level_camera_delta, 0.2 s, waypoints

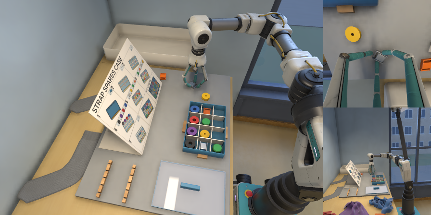R 142 783 760, 0 100 0, -73 0 68, 34, tips 0 -22 199, 21 12 200, -21 11 200. Base. Camera 816, -3 79 61, 100 3 0

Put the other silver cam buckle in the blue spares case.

R500504500500500500489t500504498i492496497m508496497 B500500500
